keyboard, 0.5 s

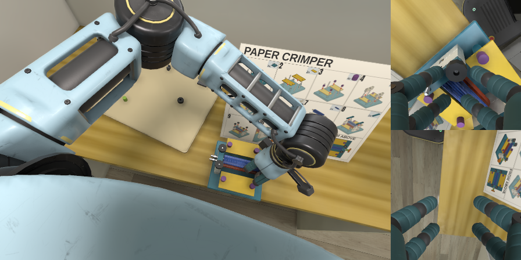R 410 296 80, 0 100 0, 9 0 100, 40, tips 19 -28 131, 19 28 131, -19 28 131, -19 -28 132. L 174 504 138, -4 100 7, -83 0 -56, 29, tips 19 23 131, 19 -22 131, -19 -13 129, -19 14 129. Base. Head 19 63. Camera 601, 0 89 45, 100 0 0

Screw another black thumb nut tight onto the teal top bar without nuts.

R> x1 L> a6 r1 s8 q29 j1 x1 thumb 0 -2 0 middle 0 -3 1 ring 0 3 1
